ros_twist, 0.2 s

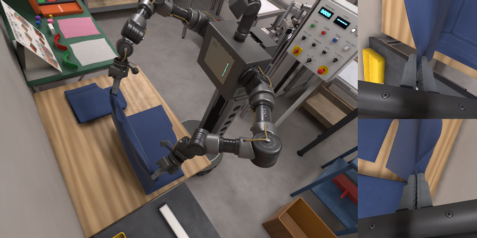R 691 -24 279, 36 37 -86, 61 60 51, 3. L 641 404 150, 64 6 -76, -76 -8 -65, 6. Base. Camera 841 692 1048, -39 -48 -79, -89 43 18

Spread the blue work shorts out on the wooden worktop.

right_twist: {linear: {x: 0.079, y: 0.008, z: 0.039}, angular: {x: 0.00, y: 0.00, z: 0.00}}
right_gripper: {position: 0.000}
left_twist: {linear: {x: 0.046, y: 0.009, z: 0.013}, angular: {x: 0.00, y: 0.00, z: 0.00}}
left_gripper: {position: 0.007}
cmd_vel: {linear: {x: 0.000, y: 0.000}, angular: {z: 0.00}}
